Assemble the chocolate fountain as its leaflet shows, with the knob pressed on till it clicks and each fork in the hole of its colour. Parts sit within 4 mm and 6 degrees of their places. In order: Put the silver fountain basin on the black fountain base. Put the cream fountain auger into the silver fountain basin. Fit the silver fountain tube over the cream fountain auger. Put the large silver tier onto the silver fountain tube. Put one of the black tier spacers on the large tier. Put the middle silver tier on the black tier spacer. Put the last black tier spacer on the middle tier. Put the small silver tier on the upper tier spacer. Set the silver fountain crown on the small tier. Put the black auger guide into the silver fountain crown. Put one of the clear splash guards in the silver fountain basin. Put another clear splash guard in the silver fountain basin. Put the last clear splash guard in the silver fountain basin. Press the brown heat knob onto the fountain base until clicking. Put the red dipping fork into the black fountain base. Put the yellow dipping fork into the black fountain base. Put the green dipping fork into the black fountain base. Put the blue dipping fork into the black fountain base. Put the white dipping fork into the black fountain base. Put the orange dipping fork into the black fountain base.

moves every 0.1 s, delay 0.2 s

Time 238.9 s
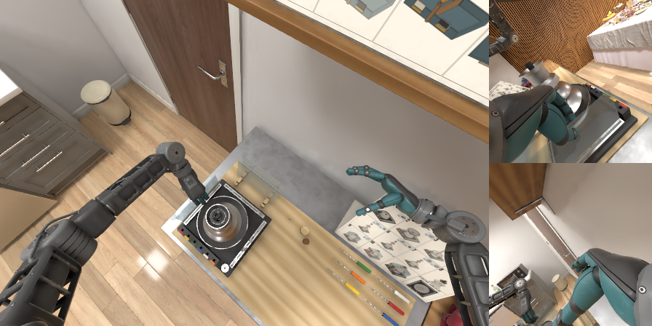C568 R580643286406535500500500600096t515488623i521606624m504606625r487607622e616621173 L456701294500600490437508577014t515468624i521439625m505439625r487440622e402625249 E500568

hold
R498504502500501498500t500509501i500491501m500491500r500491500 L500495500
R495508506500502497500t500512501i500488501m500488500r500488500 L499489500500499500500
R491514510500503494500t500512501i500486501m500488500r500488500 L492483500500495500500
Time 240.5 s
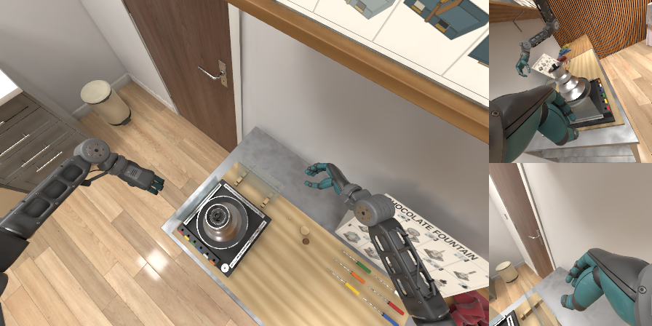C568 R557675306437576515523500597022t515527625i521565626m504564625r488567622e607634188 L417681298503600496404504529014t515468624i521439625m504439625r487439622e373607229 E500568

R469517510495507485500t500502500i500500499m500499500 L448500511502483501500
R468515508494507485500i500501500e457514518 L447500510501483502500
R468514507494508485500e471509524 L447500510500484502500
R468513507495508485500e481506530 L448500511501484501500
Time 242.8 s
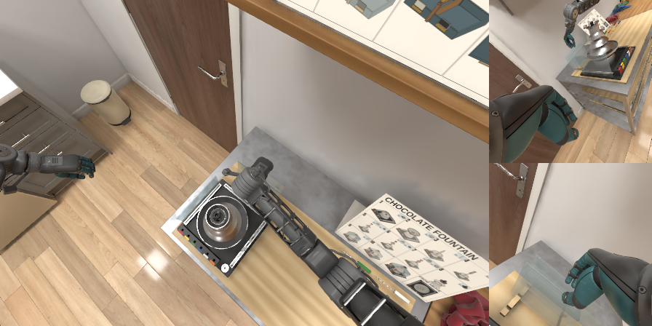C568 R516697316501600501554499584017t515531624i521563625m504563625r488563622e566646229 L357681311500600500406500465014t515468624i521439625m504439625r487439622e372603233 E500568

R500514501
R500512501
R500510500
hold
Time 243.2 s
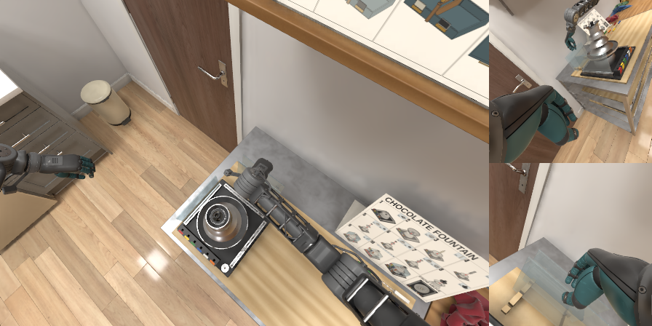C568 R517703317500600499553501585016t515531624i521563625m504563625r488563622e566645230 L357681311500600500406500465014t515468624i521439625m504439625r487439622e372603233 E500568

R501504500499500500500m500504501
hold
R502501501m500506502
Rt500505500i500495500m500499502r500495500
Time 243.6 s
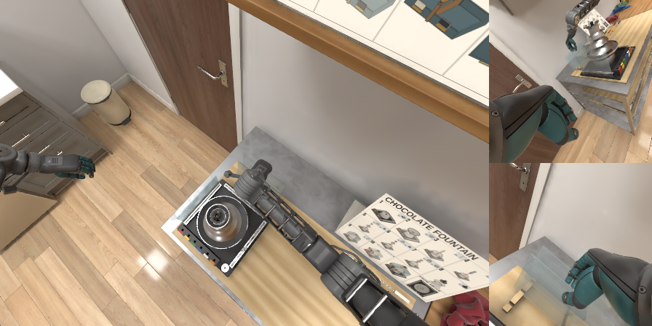C568 R516705317500600499553501585015t515531624i521563625m504559624r488563622e566645230 L357681311500600500406500465014t515468624i521439625m504439625r487439622e372603233 E500568

Rm500498501
Rt500505500i500495500m500497501r500495500
Rt500505500i500494500m500495500r500495500
Rt500505500i500495500r500495500
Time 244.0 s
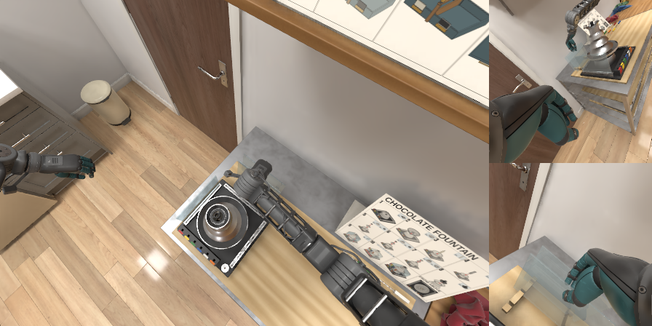C568 R516705317500600499553501585008t515535624i521559626m504557625r488558622e566645230 L357681311500600500406500465014t515468624i521439625m504439625r487439622e372603233 E500568

Rt500505500i500494500m500495500r500494500
Rt500503499i500498499m500500499r500494500
Rt501510496i499495497m500499498
Rt502516493i499492496m500497498
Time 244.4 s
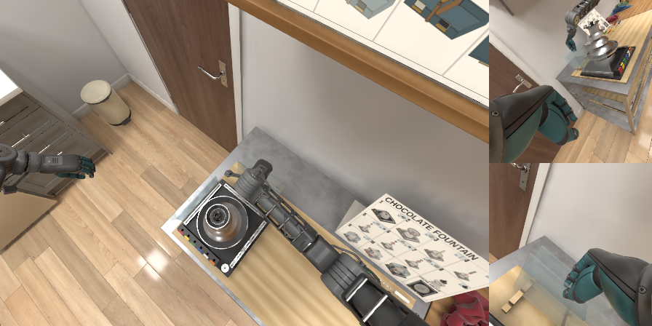C568 R517705317500600499553501585001t515538625i521554626m504553626r487552622e566645230 L357681311500600500406500465014t515468624i521439625m504439625r487439622e372603233 E500568

Rt502517493i499491496m500496498r501497498
Rr501496498
hold
R500497500t501515494
R501493501
R502488501
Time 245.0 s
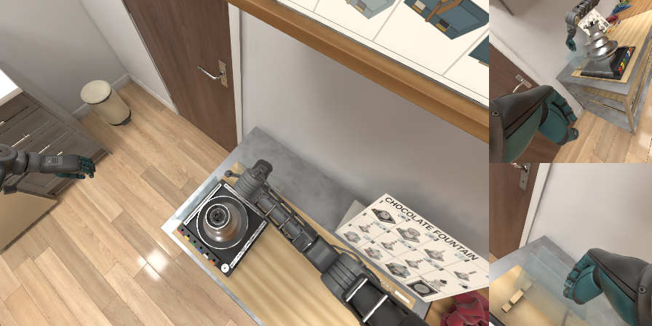C568 R517705317500600499553501585000t515539624i520554625m504553624r488551622e566645230 L357681311500600500406500465014t515468624i521439625m504439625r487439622e372603233 E500568

R502484499500498500500
R505483495501495500500
R509485491501491501500
R513489485501487501500
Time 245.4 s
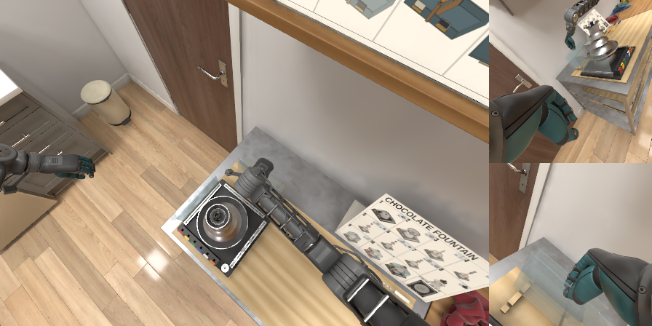C568 R517700317500600499551501586000t515539624i520554625m504553624r488550622e569646229 L357681311500600500406500465014t515468624i521439625m504439625r487439622e372603233 E500568

R515491482502483500500
R516493481502482500500e542495485
R516493481501482501500
R516493481501482501500
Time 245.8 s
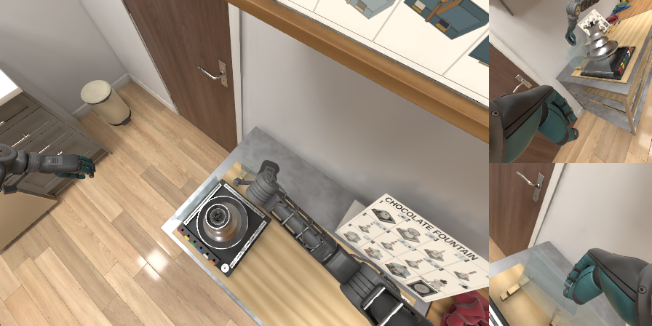C568 R522695311499600501535499594000t516539624i520554625m504552624r488549621e580646224 L357681311500600500406500465014t515468624i521439625m504439625r487439622e372603233 E500568

R515494480501482501500
R516494481501482501500
R516494481501482501500
R516496480501482502500
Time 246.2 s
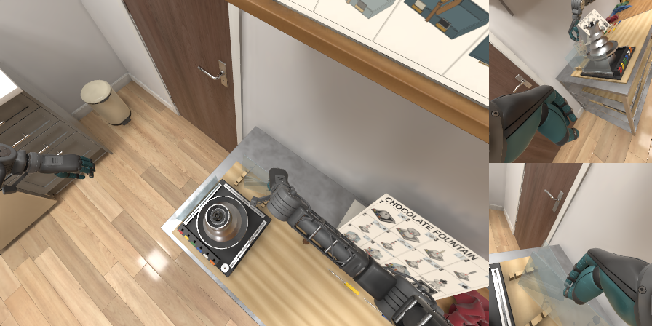C568 R529693302498600502508498600000t516539624i520554625m504552624r488549621e598641218 L357681311500600500406500465014t515468624i521439625m504439625r487439622e372603233 E500568

R515498478501482502500e540472492
R514499476501482502500e538470493
R511500474501482502500e533471493
R505500472501482502500
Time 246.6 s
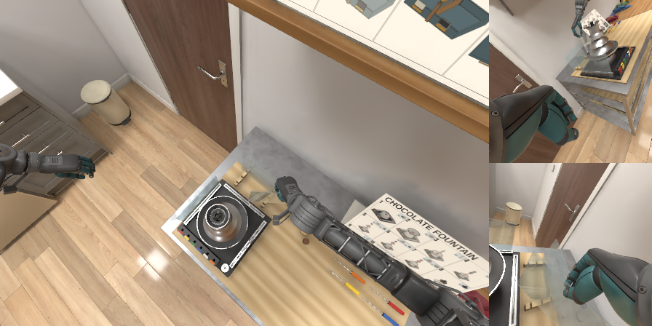C568 R536691292494600503477496597000t516539624i520554625m504552624r488549621e619628212 L357681311500600500406500465014t515468624i521439625m504439625r487439622e372603233 E500568

R499499471501482501500t500515494i500490496m500498499
R491498471500482501500 L500500500
R483498471500481502500
R475497471500481502500
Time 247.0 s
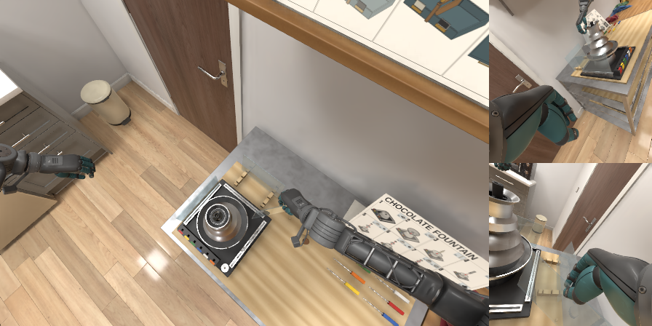C568 R538691281492600503455494589000t516539624i520554625m504552624r488549621e627620210 L357681311500600500406500465014t515468624i521439625m504439625r487439622e372603233 E500568

R469496470500482502500
R463495470500482502500
R461495471500483502500
R463497474499485502500
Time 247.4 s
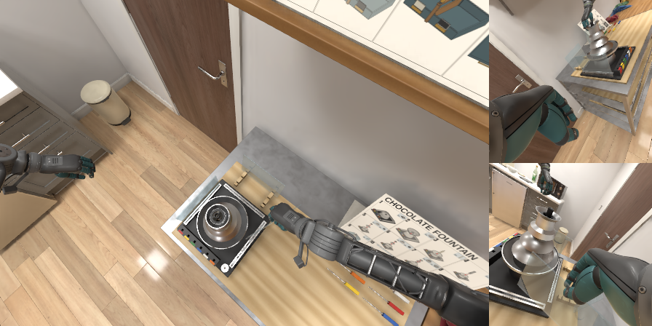C568 R528690268488599500432492573000t516539624i521554625m504552624r488549621e628618212 L357681311500600500406500465014t515468624i521439625m504439625r487439622e372603233 E500568

R467499478499487501500
R476502485500491501500
R485505491500494501500
R494506496
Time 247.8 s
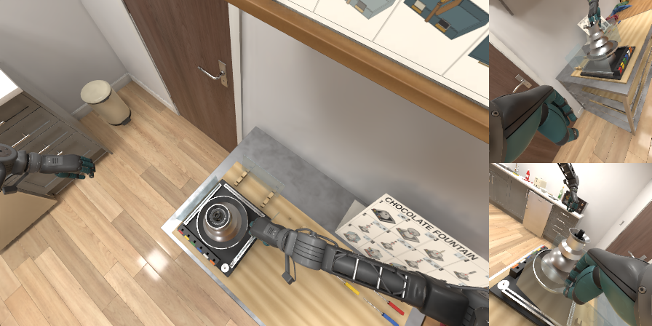C568 R512689256487599497418490556000t516539624i521554625m504552624r488549621e622624216 L357681311500600500406500465014t515468624i521439625m504439625r487439622e372603233 E500568

R499505500
hold
hold
Rt499515494m500498500
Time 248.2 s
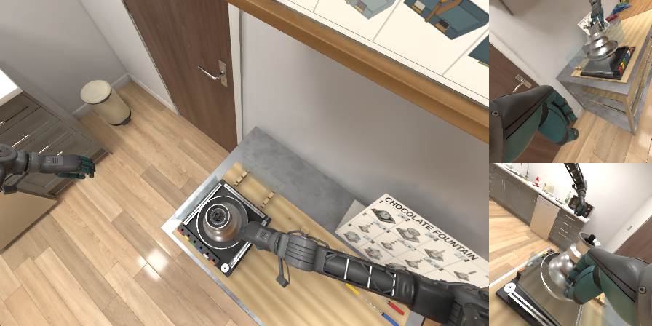C568 R508691254486599496415490551000t516539624i521554625m504552624r488549621e620627216 L357681311500600500406500465014t515468624i521439625m504439625r487439622e372603233 E500568

hold
hold
hold
hold
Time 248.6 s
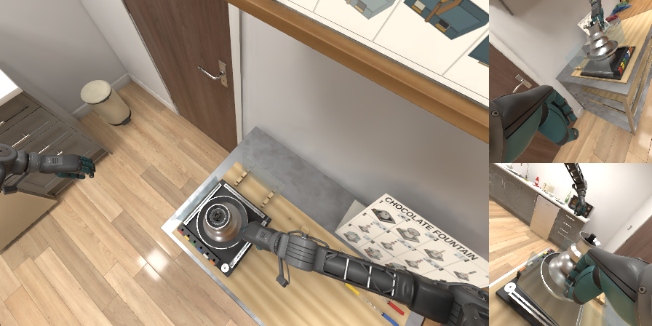C568 R508691254486599496415490552000t515539624i521554625m504552625r488549622e620627216 L357681311500600500406500465014t515468624i521439625m504439625r487439622e372603233 E500568

R500501499
R501502498500499500500
R502503497500498500500
R502504496500498500500
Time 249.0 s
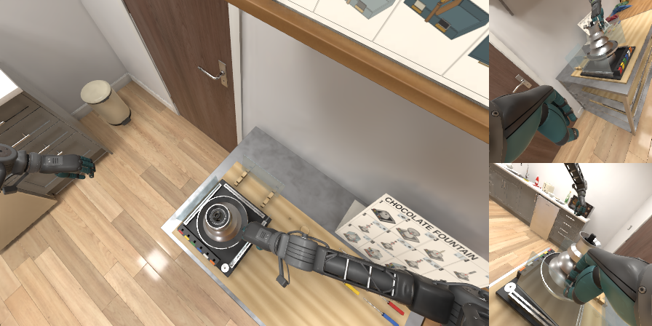C568 R508691254486599496415490551000t515539624i521554625m504552625r488549622e620627216 L357681311500600500406500465014t515468624i521439625m504439625r487439622e372603233 E500568

R502503496
R501503497500499500500
R500503499
R499504500
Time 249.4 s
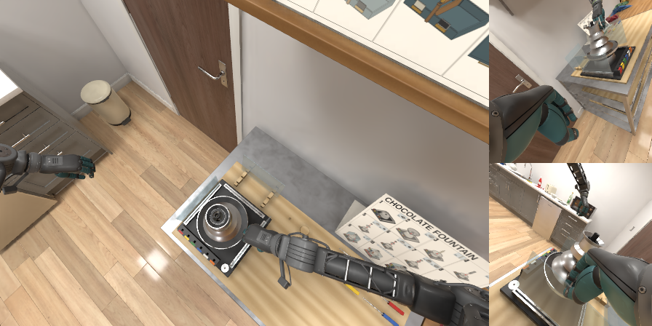C568 R509693252486599496414490550000t515539624i521554625m504552625r488549622e620626216 L357681311500600500406500465014t515468624i521439625m504439625r487439622e372603233 E500568

hold
hold
hold
hold
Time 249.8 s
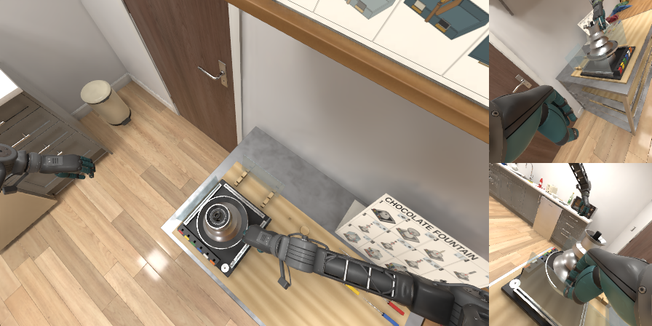C568 R509694252486599496413490549000t515539624i521554625m504552625r488549621e620627216 L357681311500600500406500465014t515468624i521439625m504439625r487439622e372603233 E500568

hold
R499500499
R497501499
R496501499
R496501499
R496501499
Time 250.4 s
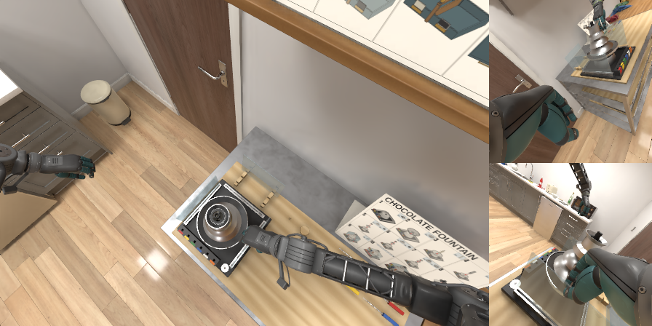C568 R508695252486599496413490549000t515539624i521554625m504552625r488549621e619627216 L357681311500600500406500465014t515468624i521439625m504439625r487439622e372603233 E500568

R496501499
R497501498t498515494m501497498
R499501496
R501501495
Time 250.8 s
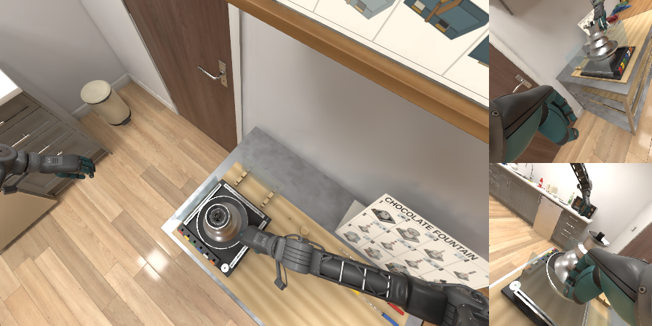C568 R506695251486599496413490549000t515539624i521554625m504552625r488549622e618629215 L357681311500600500406500465014t515468624i521439625m504439625r487439622e372603233 E500568

R502500497
R504500503
R506499508
R507499511
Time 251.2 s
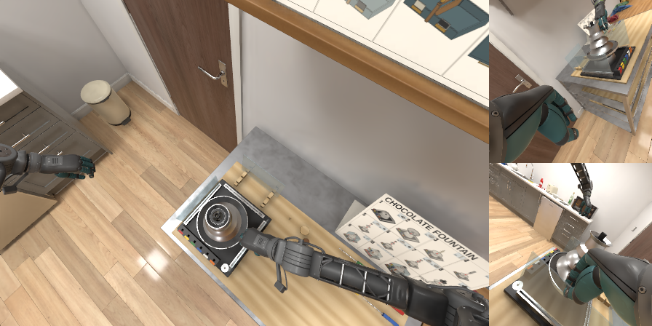C568 R507696250486599496413490549000t515539624i521554625m505552625r488549622e618628215 L357681311500600500406500465014t515468624i521439625m504439625r487439622e372603233 E500568

R507500511e505494511
R505500508501500498500m500498499
R501500504503500495500
R496501500505500494500
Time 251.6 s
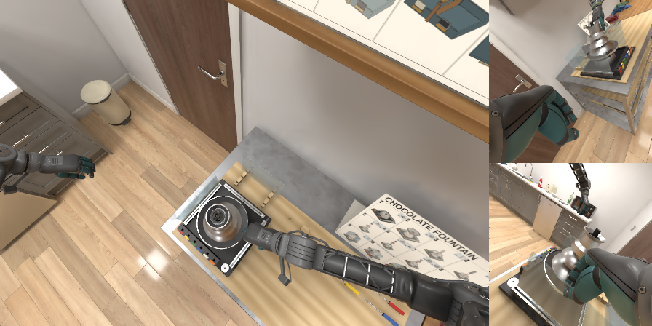C568 R510696254486599496413490549000t515539624i521554625m505552625r488549622e620626218 L357681311500600500406500465014t515468624i521439625m504439625r487439622e372603233 E500568

R495504498507500493500
R495507496507500493500
R495509494505500495500
R496507495
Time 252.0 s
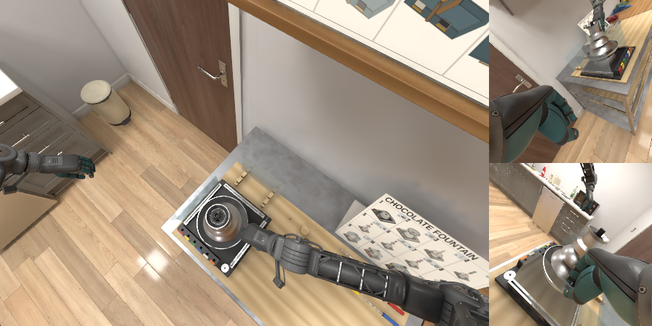C568 R508698254497600505412495548000t515539624i521554625m504553625r488549622e616630215 L357681311500600500406500465014t515468624i521439625m504439625r487439622e372603233 E500568

R497506496500500500500
R497507497498500501500
R497508496497500502500
hold
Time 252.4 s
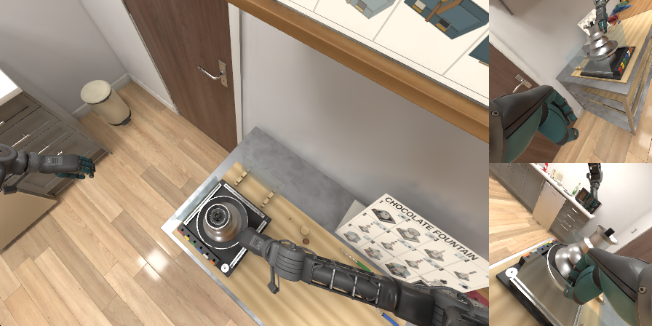C568 R507700252498600506412495548000t515539624i521554625m504553625r488549622e614632214 L357681311500600500406500465014t515468624i521439625m504439625r487439622e372603233 E500568

hold
hold
R501502500
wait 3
R501503500t499507498i500495499m500499500r500499499
Rt501500500i500499500m500499500r500499500
Rt500498500i500502500m500502500r500502500
Rt500496500i500504500m500505500r500504500
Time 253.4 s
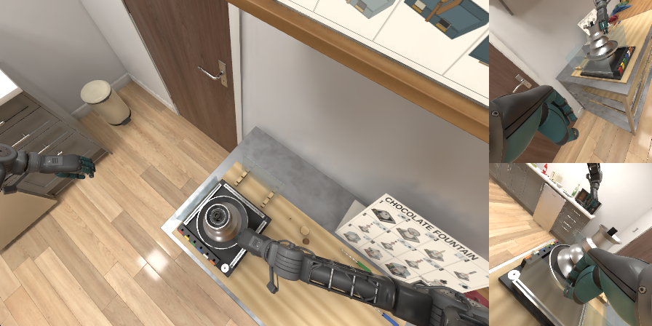C568 R506701251496600504412494548000t515539624i521555626m504552625r488549621e613632214 L357681311500600500406500465014t515468624i521439625m504439625r487439622e372603233 E500568

Rt499496500i500505500r500504500
Rr500504500
Rm500504500r500508500
Ri500501500r500508500
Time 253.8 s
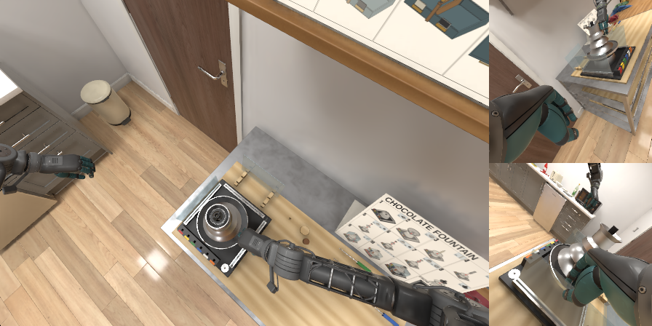C568 R506702251496600504412495548008t515535624i521559626m504557625r488553621e613632214 L357681311500600500406500465014t515468624i521439625m504439625r487439622e372603233 E500568

hold
Rt500499500m500501501
hold
hold
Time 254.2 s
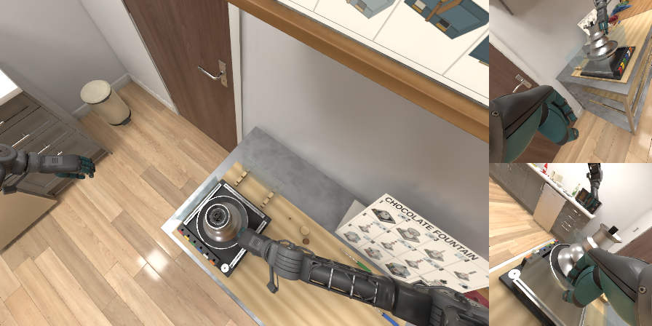C568 R506702251496600504412495548012t515533624i521560626m504560625r488561621e613632214 L357681311500600500406500465014t515468624i521439625m504439625r487439622e372603233 E500568

R500495500t500498500i500503500m500502500r500502500
R501489501500501501500
R502485507500505500500
R503484514499510500500
R504485521499514500500
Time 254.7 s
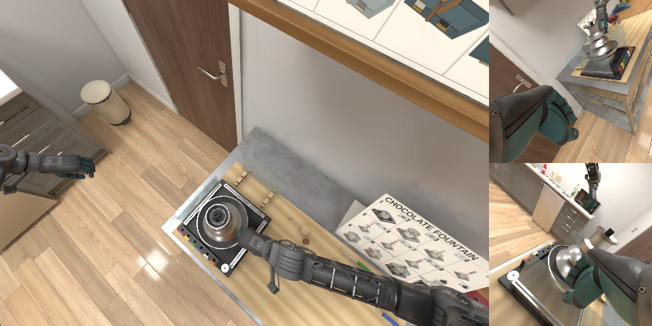C568 R506699252496600504413494549016t515532624i521563625m504562625r488563621e614632214 L357681311500600500406500465014t515468624i521439625m504439625r487439622e372603233 E500568

R506486526500517500500
R507487527500519499500
R506488527500519499500
R506490528500519500500
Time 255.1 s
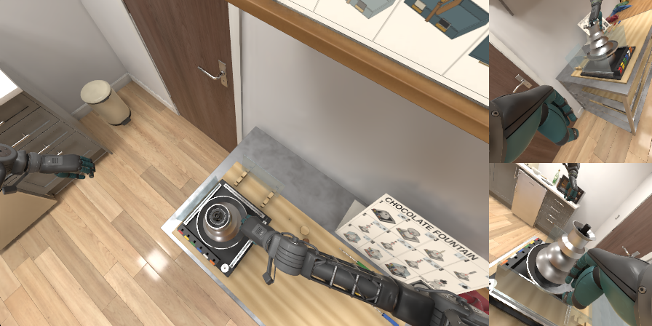C568 R508693261497600504426495567016t515531624i521563626m504562625r488563621e613633212 L357681311500600500406500465014t515468624i521439625m504439625r487439622e372603233 E500568

R506491529500519500500
R506492528499518500500
R506493528500518500500
R506495529500519499500
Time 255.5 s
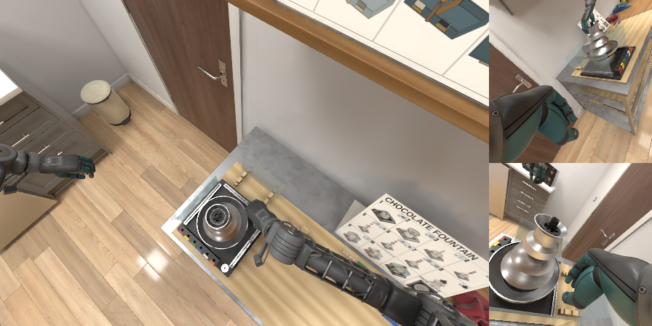C568 R511688274499600504448496585016t515531624i521563626m504562625r488563621e607637210 L357681311500600500406500465014t515468624i521439625m504439625r487439622e372603233 E500568

R506497528500519499500
R505498529500518500500e479508508
R506499529500518500500
R506501529500519500500
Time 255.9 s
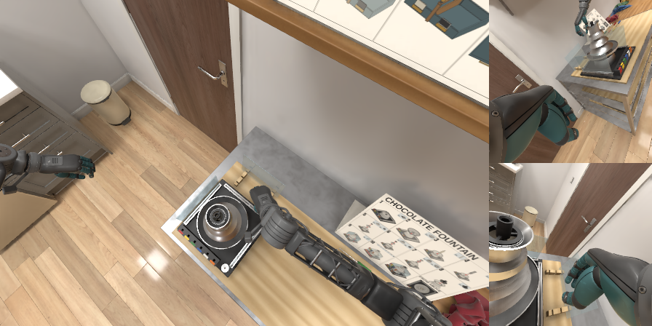C568 R514687288500600503477497597016t515531624i521563626m504562625r488563621e596643212 L357681311500600500406500465014t515468624i521439625m504439625r487439622e372603233 E500568

R505503528500519500500
R506505528500518500500
R506506528500518500500
R506508528499519500500
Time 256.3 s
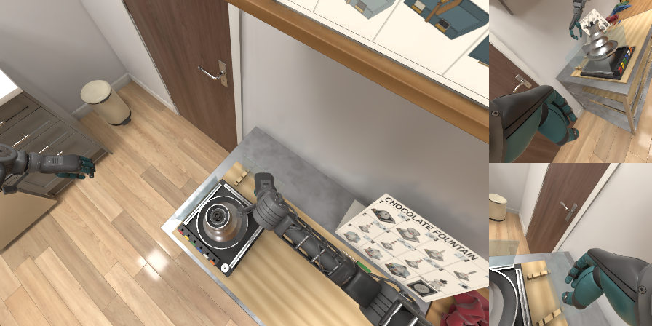C568 R516688299501600503502497600016t515531624i521563626m504562625r488563621e587645215 L357681311500600500406500465014t515468624i521439625m504439625r487439622e372603233 E500568

R505510528499519500500e481500522
R505511528500518500500e490495531
R506511527500517500500e493493532
R505510523500516500500e488495525
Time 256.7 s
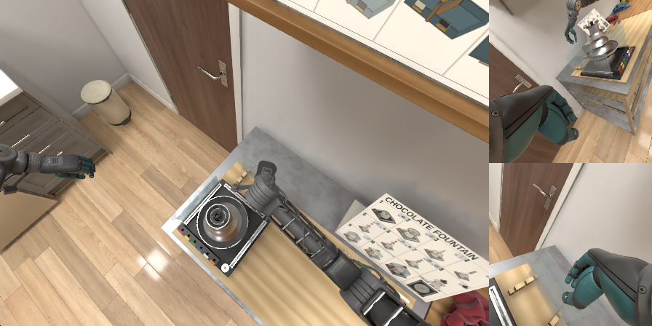C568 R519692313501600502533498594016t515531624i521563626m504562625r488563621e576646226 L357681311500600500406500465014t515468624i521439625m504439625r487439622e372603233 E500568

R504509520500513500500e485497516
R503507514500509500500e487498510
R502504509500506500500
R501502504
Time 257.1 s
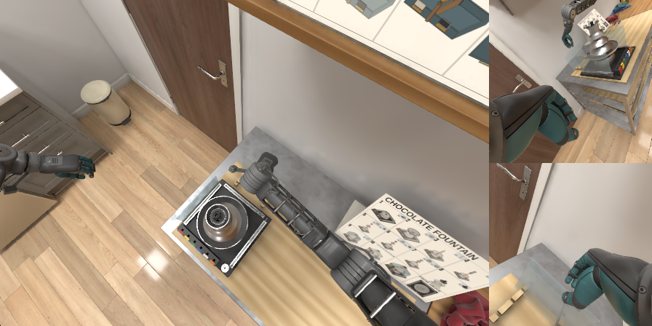C568 R521696321501600501550498587016t515531624i521563626m504562625r488563621e572644233 L357681311500600500406500465014t515468624i521439625m504439625r487439622e372603233 E500568

R500501501500501500500
hold
hold
hold
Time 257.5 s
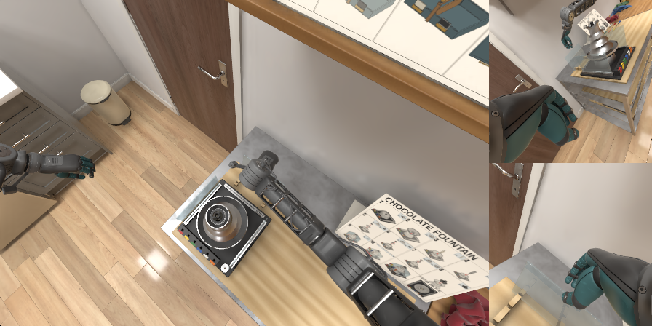C568 R521697323501600501553498585016t515531624i521563626m504562625r488563621e570644234 L357681311500600500406500465014t515468624i521439625m504439625r487439622e372603233 E500568

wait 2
R501502500
R501505501
R502508502499500501500
R502510502498500502500
R502512501
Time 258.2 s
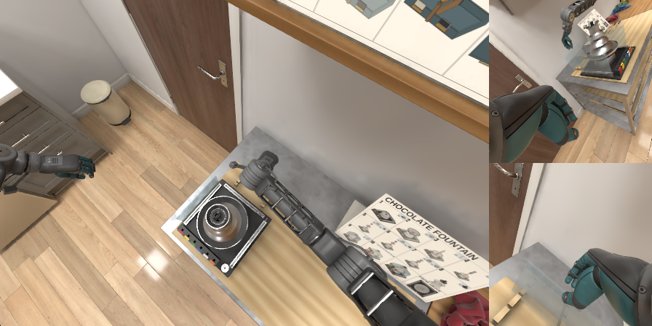C568 R522698323501600501553499585016t515531624i521563626m504562625r488563621e570644234 L357681311500600500406500465014t515468624i521439625m504439625r487439622e372603233 E500568

R501513501
R500512500
R500509501
R500505500
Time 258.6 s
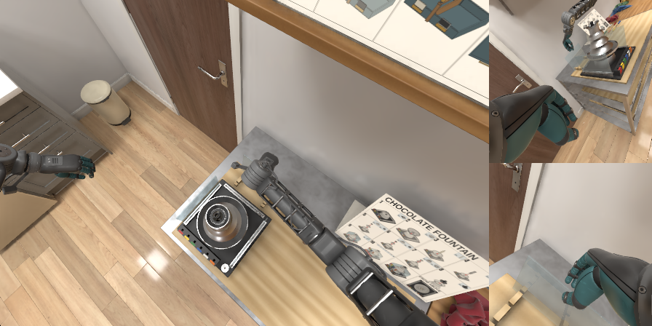C568 R522704324500600499553501585016t515531624i521563626m504562625r488563621e569644234 L357681311500600500406500465014t515468624i521439625m504439625r487439622e372603233 E500568

hold
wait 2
Rt500505500i500494500m500495500r500495500
hold
Ri500494500m500495500r500495500
